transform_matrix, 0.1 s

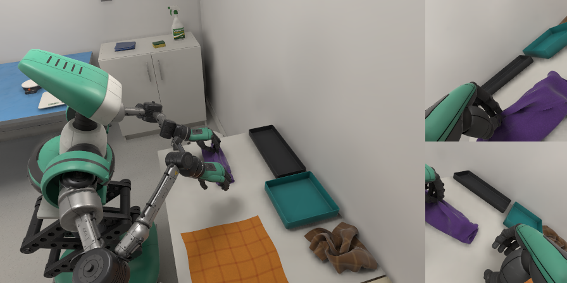R 515 -213 97, 0 15 -99, 99 12 2, 41, tips 15 19 124, 21 75 126, 4 75 125, -12 75 122, -27 76 110. L 574 10 51, 42 -4 -90, -90 7 -43, 0, tips 15 -44 122, 20 -56 126, 4 -53 124, -12 -50 122, -27 -51 109. Base. Camera 399 -846 802, 15 77 -63, 97 -24 -5
right matrix: -0.123 0.992 0.000 0.515 0.982 0.121 0.146 -0.213 0.145 0.018 -0.989 0.097; gripper: 0.041; thumb: 0.015 0.019 0.124; index: 0.021 0.075 0.126; middle: 0.004 0.075 0.125; ring: -0.012 0.075 0.122; little: -0.027 0.076 0.110
left matrix: -0.084 -0.902 0.424 0.574 -0.996 0.074 -0.040 0.010 0.005 -0.425 -0.905 0.051; gripper: 0.000; thumb: 0.015 -0.044 0.122; index: 0.020 -0.056 0.126; middle: 0.004 -0.053 0.124; ring: -0.012 -0.050 0.122; little: -0.027 -0.051 0.109
base: 0.000 0.000 0.000

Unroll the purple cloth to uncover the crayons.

right little: -0.027 0.077 0.110
left matrix: -0.084 -0.906 0.415 0.575 -0.996 0.074 -0.040 0.010 0.006 -0.417 -0.909 0.053; thumb: 0.018 -0.065 0.112; index: 0.020 -0.039 0.119; middle: 0.005 -0.049 0.123; little: -0.027 -0.052 0.109
